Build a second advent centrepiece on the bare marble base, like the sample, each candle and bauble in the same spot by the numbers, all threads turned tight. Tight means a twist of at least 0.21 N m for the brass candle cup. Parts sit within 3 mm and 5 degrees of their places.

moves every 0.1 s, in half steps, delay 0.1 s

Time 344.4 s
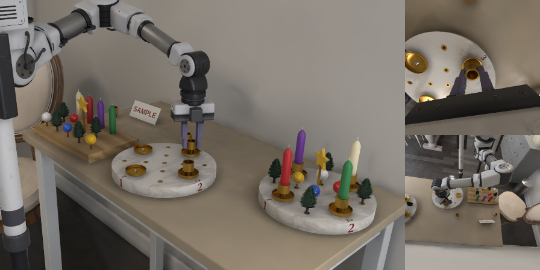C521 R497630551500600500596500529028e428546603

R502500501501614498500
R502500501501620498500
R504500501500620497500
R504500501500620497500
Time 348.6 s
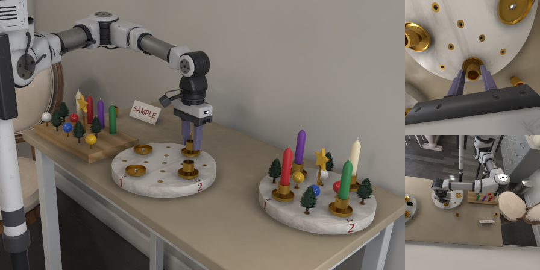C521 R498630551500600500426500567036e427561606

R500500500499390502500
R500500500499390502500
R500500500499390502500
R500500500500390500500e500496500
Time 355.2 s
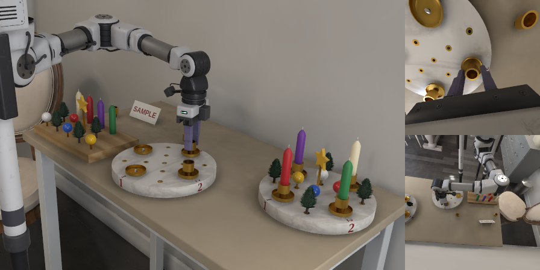C521 R498630551500600500535500594035e427563607

R500500500499392502500e500498500
R500500500499390502500
R500500500499390502500
R500500500500390500500
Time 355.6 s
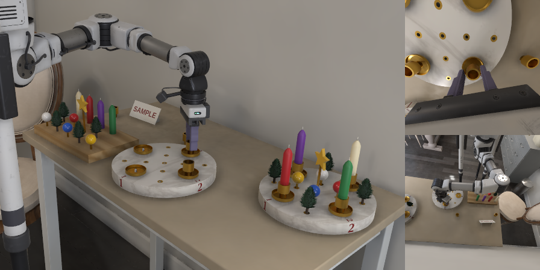C521 R498630551500600500465500594035e427562607

R500500500500390500500
R500500500499390502500
R500500500497390500500
R500500500497390500500
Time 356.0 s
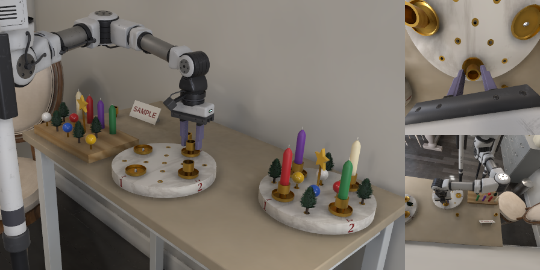C521 R498630551500600500409500542035e427560606

R500500500499390502500e501496498
R500500500499390502500
R500500500500390500500
R500500500500390500500
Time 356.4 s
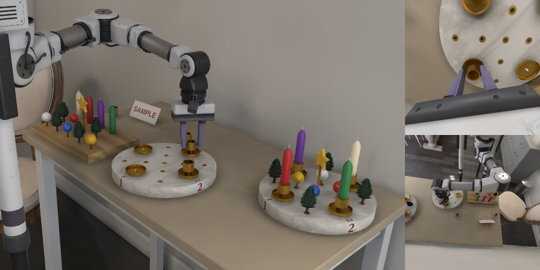C521 R498630551500600500406500466035e427558606

R500500500499390502500
R500500500499390502500
R500500500500390500500
R500500500500390500500
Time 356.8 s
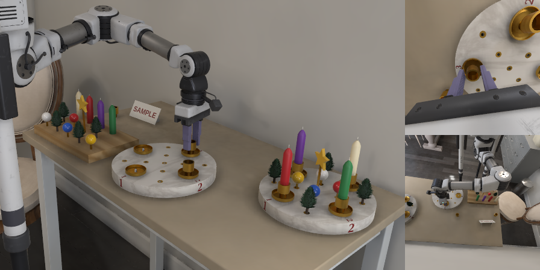C521 R498631551500600500457500410035e427556605

R500500500498390499500e497494500
R500498500497390500500
R500500500499390502500
R500500500499390502500
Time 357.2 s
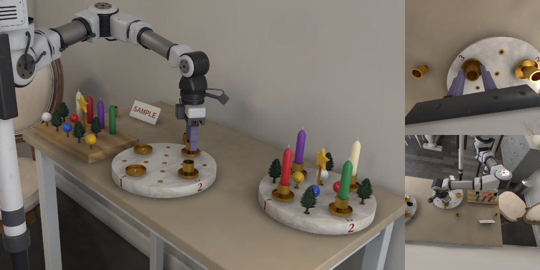C521 R498630551500600500533500406035e427554605

R500500500500390500500
R500500500500412500500
R499500502500454500500
hold
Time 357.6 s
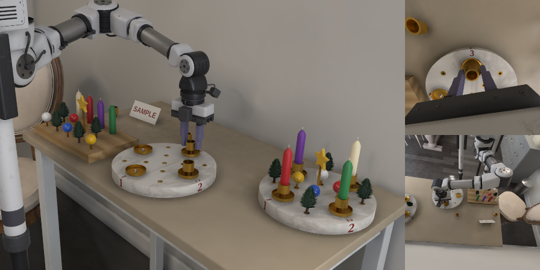C521 R498630551500600500588500452035e428550604

hold
hold
R500500500500500500464
hold
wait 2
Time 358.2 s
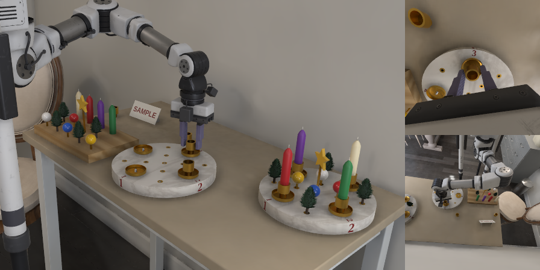C521 R498630551500600500590500457035e427550604

hold
hold
R501500498500526500500
R501500498500570500500
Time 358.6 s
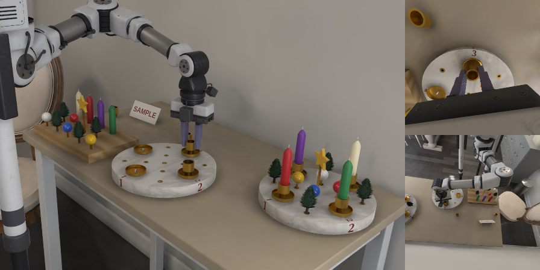C521 R497630551500600500590500457028e427550604

R501500498500604500500
R500500500501616498500
R500500500501618498500
R500500500501618498500
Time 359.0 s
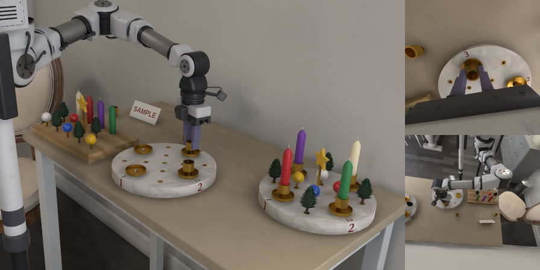C521 R498631551500600500548500413028e427553605

R500500500501618498500
R500500500501618498500
R500500500501616498500
R500498500501616498500
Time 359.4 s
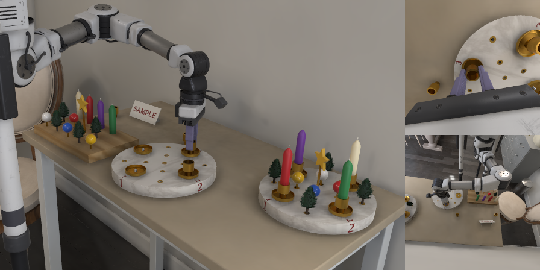C521 R498631551500600500468500405028e427556606

R500498500501618498500
R500498500501618498500
R500498500501618498500
R500498500501618498500
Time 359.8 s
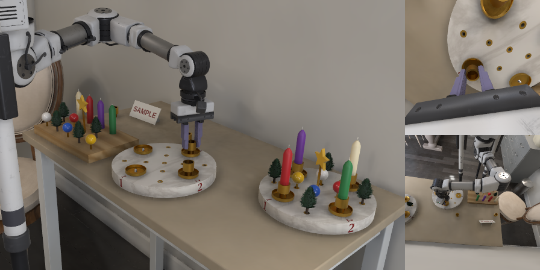C521 R497631551500600500408499460027e427558606

R502498501503618497500
R502498501503618497500
R502498501503618497500
R502498501501618498500
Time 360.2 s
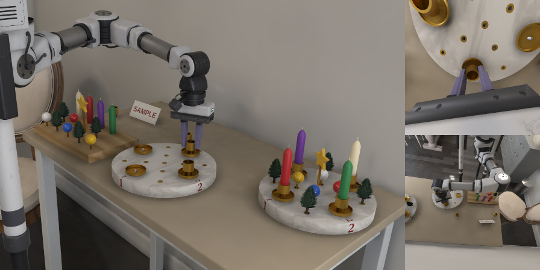C521 R497631551499600500409499541028e427560606

R502498501500618497500
R502498501500616497500
R503498500500592497500
R503498500500550497500
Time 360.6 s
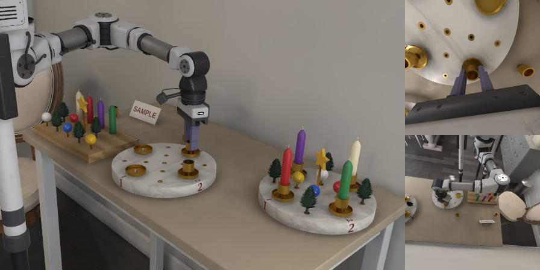C521 R497631551499600500468500595028e427561607

hold
hold
hold
R500498500500530500500
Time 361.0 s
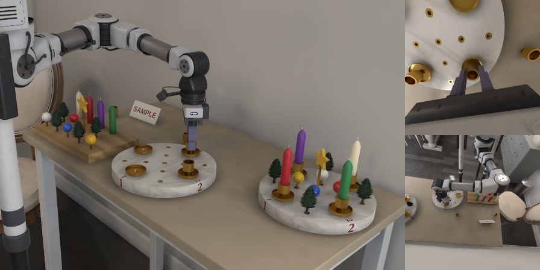C521 R497631551500600500489500599028e427562607

R500498500500558500500
R500498500500574500500
R500500500498570499500
R500500500498546499500
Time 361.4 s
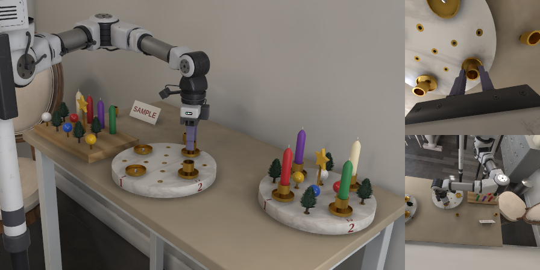C521 R498630551500600500521500598029e427562607

hold
R500500500500504500500
hold
R500500500500502500514
hold
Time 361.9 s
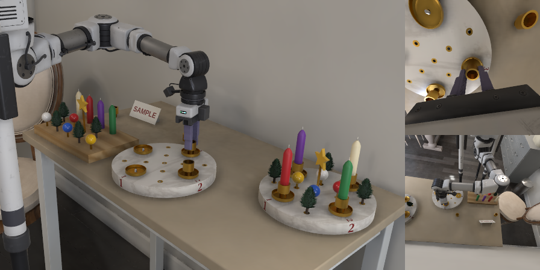C521 R498630551500600500540500592028e427563607

hold
hold
R500498500
R500480500
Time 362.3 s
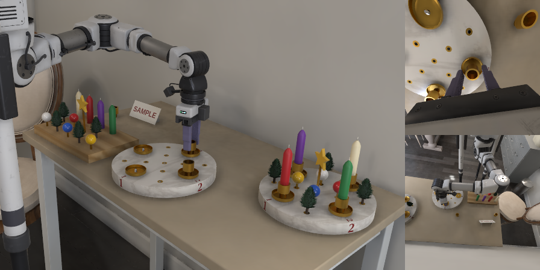C521 R498630551500600500541500591042e427563607

R500462500500496500500
R499456502500482500500
R498462506500464500500
R497472516500448500500
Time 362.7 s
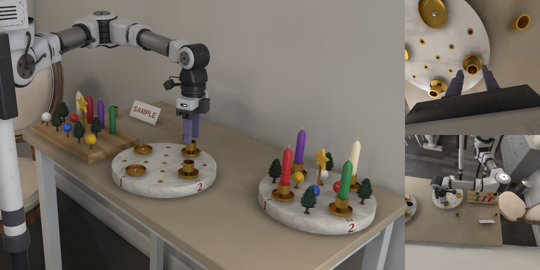C521 R498624551500600500536500593042e426559607

R498478524499438502500
R497490532499430502500
R496500536499424502500e480498509
R495506537500420500500
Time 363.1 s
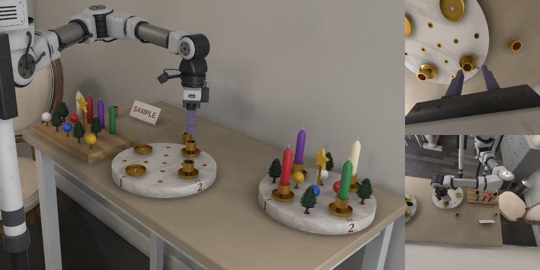C521 R497620556500600500495500600042e423556608

R496506536500414500500
R496504536500408500500
R496504536499404502500
R495504537499400502500
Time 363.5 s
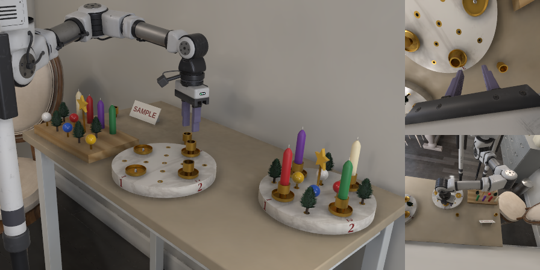C521 R496621563500600500439500579042e419555609

R495506537500398500500
R496504536500398500500
R496504536500398500500
R495504537498400499500
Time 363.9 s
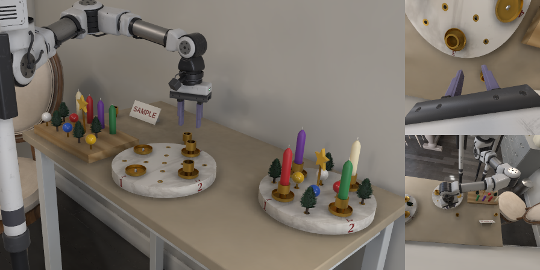C521 R495622571500600500402500519042e415552610

R495506537498402499500
R495504537499408502500
R496504536499412502500
R496506536500418500500
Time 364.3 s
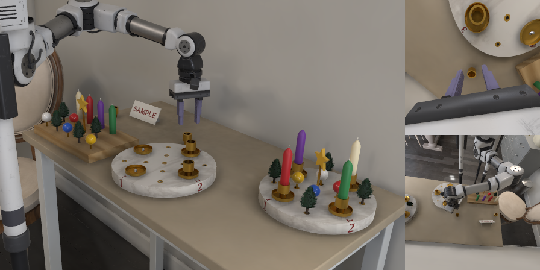C521 R494623578500600500412500452042e411550611

R495510535500424500500
R497518529500430500500
R498526522500436500500
R500532513500450500500
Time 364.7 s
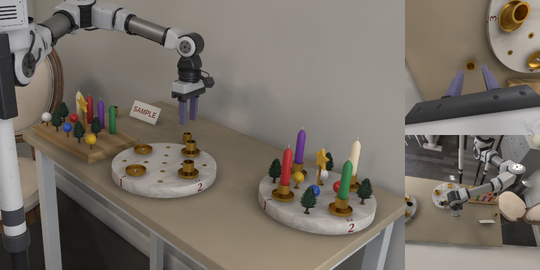C521 R493625585500600500450500413042e409549611

R498532506500464500500
R500522500498482499500
R500508500500494500500
hold
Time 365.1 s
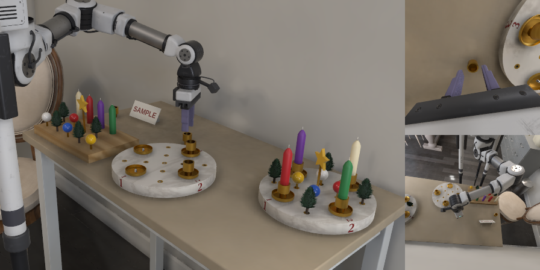C521 R493631587500600500476500403042e409551612

hold
R498518499
R498536499
R500544497
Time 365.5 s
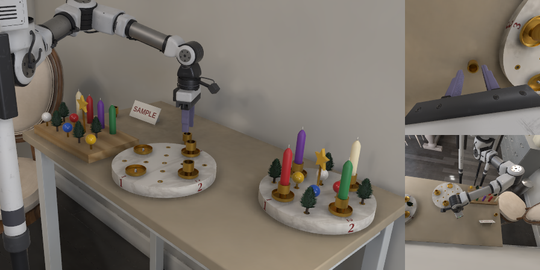C521 R493632587500600500476500403042e409551612

R500538500
R500524500
hold
hold
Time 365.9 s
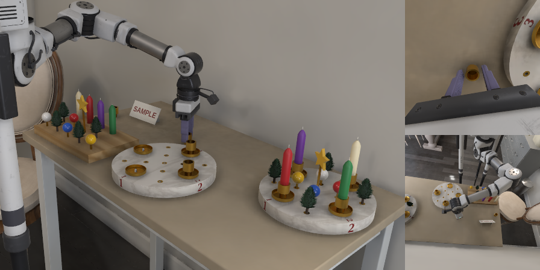C521 R493640586500600500476500403042e411555612

R500500500500500500460
R500500500500500500460
R500500500500500500460
R500500500500500500465
hold
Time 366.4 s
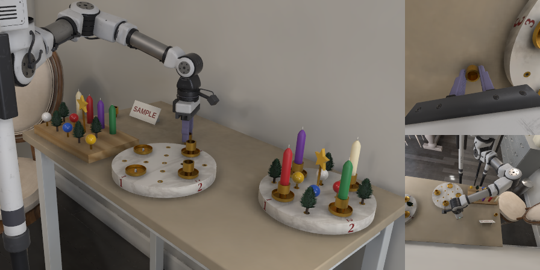C521 R493640586500600500476500403028e411555612

hold
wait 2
R498478499500490500500
R496456492500480500500
R485444467498468499500
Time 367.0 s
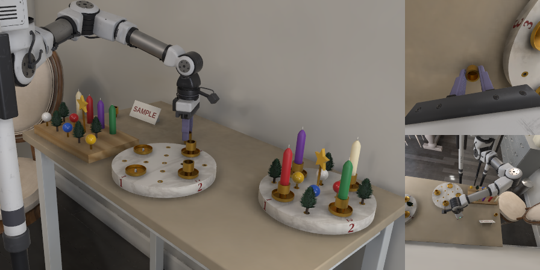C521 R493637586500600500480500402028e410554612

R473450439498460499500
R462464417500454500500
R458476406499450502500
R458486400499446502500e509474489
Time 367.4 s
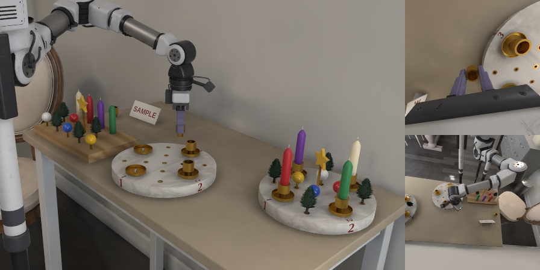C521 R487628573501600501509501400028e408546611

R456486399499442502500e513500497
R455486401499438502500e517502496
R456486402497436500500e522506495
R456486402499436502500e532510493
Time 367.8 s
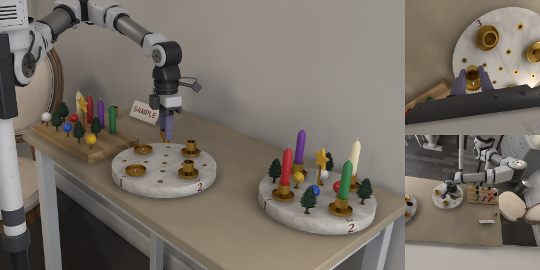C521 R478625553500600501549500413028e410543609

R456486402499438502500e540498486
R456486402499442502500e549490478
R456486402499448502500e556506479
R458494406499452502500e562512476
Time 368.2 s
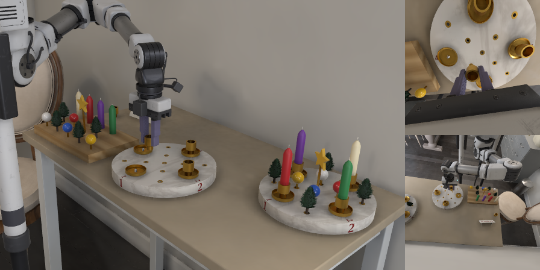C521 R470622533500600501580500440028e418543606

R463504415499456502500e564502467
R476522444499466502500
R488534474499476502500
R497528495
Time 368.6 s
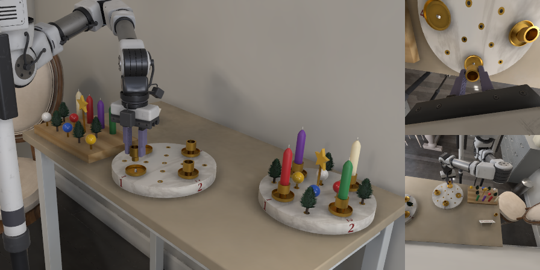C521 R463625519500600501593500464028e431544600

R500510500498496499500
R500500500
hold
R500502500
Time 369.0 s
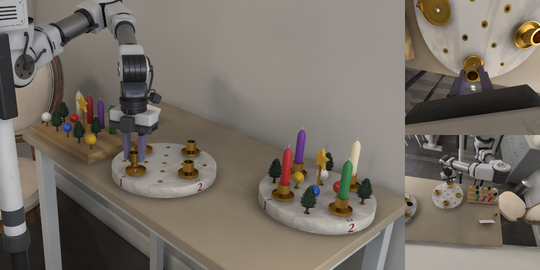C521 R463627518500600500595500468028e432545600

R503508500
R506514499
R504516501
R503514500
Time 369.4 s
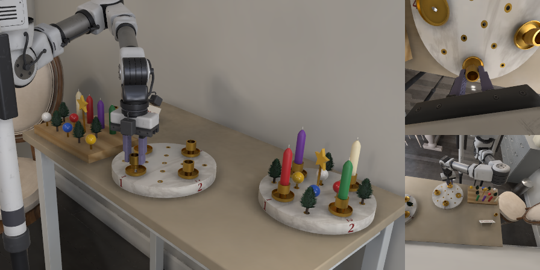C521 R464629518500600500595500467028e432546600

R500508500
hold
hold
R499502502500546500500
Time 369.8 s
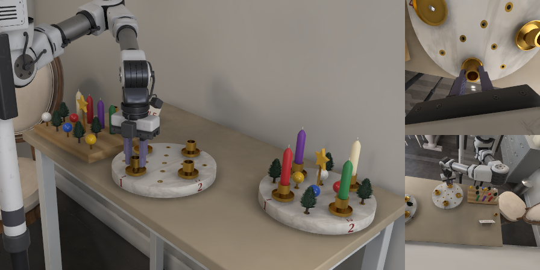C521 R464630518500600500595500468028e433547600

R499502502501592498500
R499502502501614498500
R499502502501616498500
R499502502500618497500
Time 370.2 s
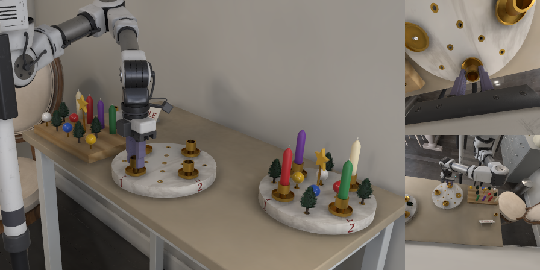C521 R464630518500600500560500420028e433548600

R499502502500618497500
R499502502500618497500
R499502502500618500500
R499502502500618500500
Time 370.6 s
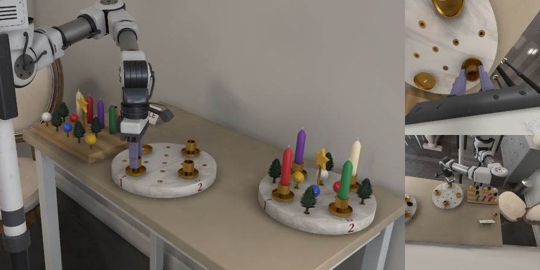C521 R464630518500600500492500400028e433550601

R499502502500618500500
R499502502500618500500
R499502502501618498500
R499502502501616498500
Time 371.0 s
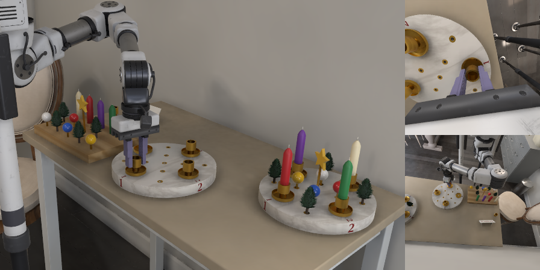C521 R464630518500600500415500447027e434552601

R499502502500618500500
R499502502500618500500
R499502502500618497500
R499502502500618497500
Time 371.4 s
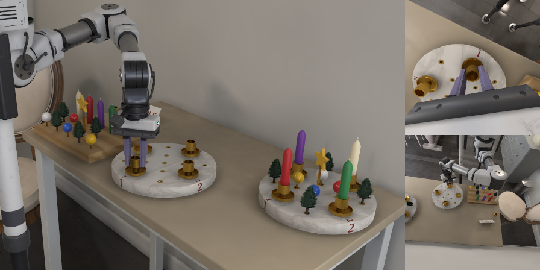C521 R464630518500600500403500526027e434554601

R499502502500618497500e499516502
R499502502500618497500
R499502502500616497500
R499502502500616497500
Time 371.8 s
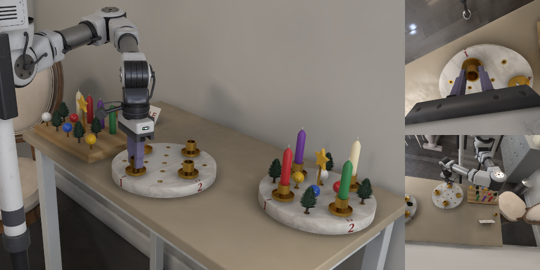C521 R464630518500600500454500589028e434556602

R499502502500618497500
R499502502500618497500
R499502502500618500500
R499500502500618500500
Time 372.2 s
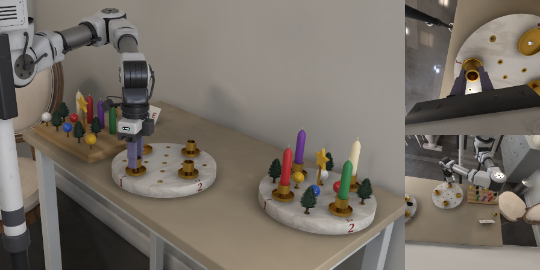C521 R464630518500600500533500594028e434557602

R499500502500610500500
R499500502500572500500
hold
hold
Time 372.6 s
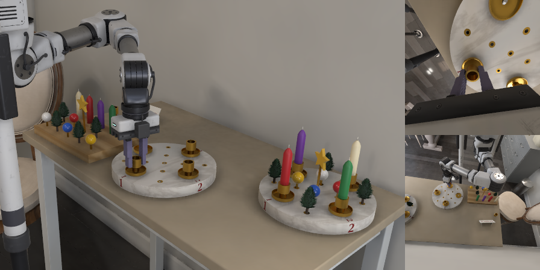C521 R464630518500600500582500557027e434558602

R499500502500500500500
R499502502500500500510
R499502502500500500508
hold
hold
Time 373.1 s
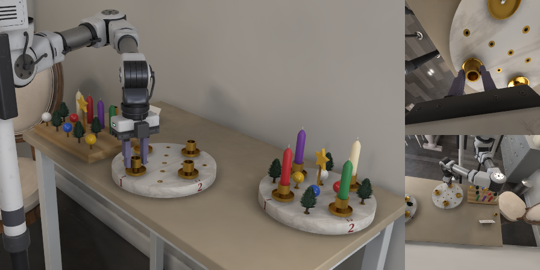C521 R464631518500600500583500557038e433558602

R500500500500492500500
R500498500500454500500
R500498500500410500500e500500500
R500500500500386500500
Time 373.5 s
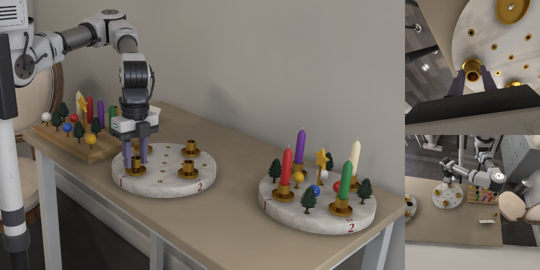C521 R464631518500600500569500572035e433558602

R500502500499382502500
R500500500499382502500
R500500500499382502500
R501500498499382502500
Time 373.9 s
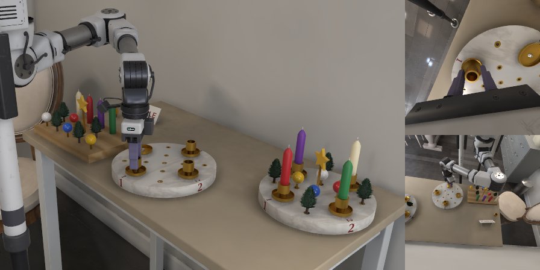C521 R464631518500600500503500600035e433558602

R501500498499382502500
R500500500500382503500
R499500502502382501500
R500500500500382500500
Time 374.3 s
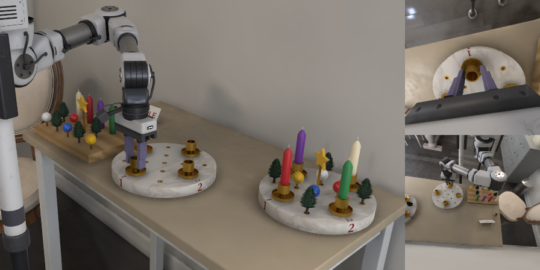C521 R464631518500600500421500562035e433556602

R500500500500382500500e499498502
R500500500499382502500
R500500500499382502500
R500500500500382500500
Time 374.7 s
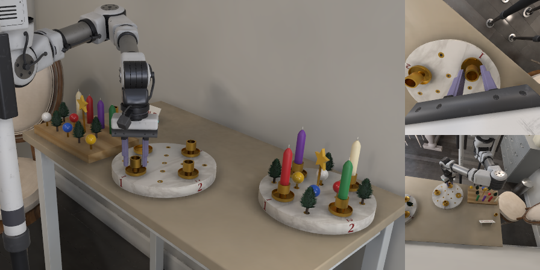C521 R464631518500600500400500493035e434555602

R500500500500382500500
R500500500500382500500
R500500500499382502500
R500500500499382502500
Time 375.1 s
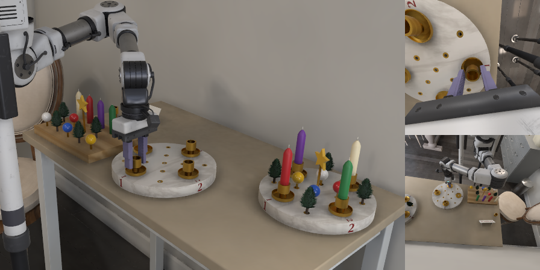C521 R464631518500600500438500421035e433552601

R500500500499382502500
R500500500500382500500
R500500500500382500500e501492496
R500500500499382502500
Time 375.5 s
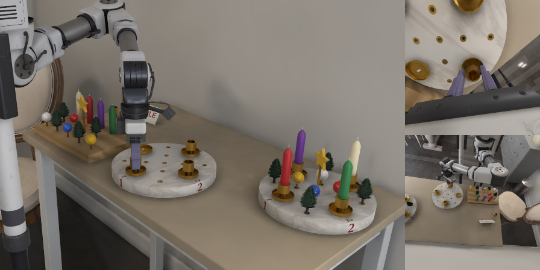C521 R464631518500600500527500404035e433550601

R500500500499382502500
R500500500500380503500
R500500500502388501500
R500500500500428500500
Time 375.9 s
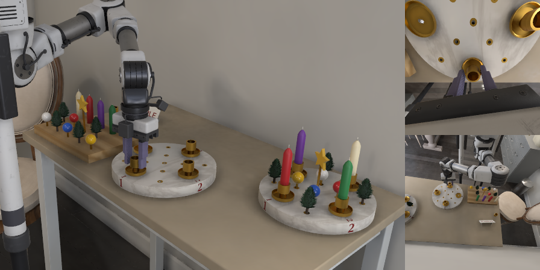C521 R464631518500600500585500447035e433548600

R500500500500472500500
hold
R501500498500500500464
hold
